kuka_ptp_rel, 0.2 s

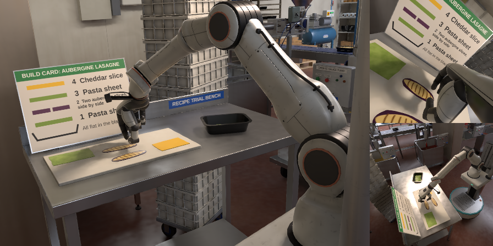R joints -1 40 78 -27 31 21, 837 0 929, 0 -1 -100, 97 -23 1, 14, tips 24 42 155, 25 92 156, 9 61 106, -14 57 94, -30 56 85. Torso joints 511. Camera -247 625 1387, 74 -60 -31, -64 -76 -5

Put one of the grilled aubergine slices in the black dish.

PTP_REL {A1 0.13, A2 0.91, A3 0.36, A4 -0.35, A5 -1.44, A6 1.12}
GRIP(13.5)
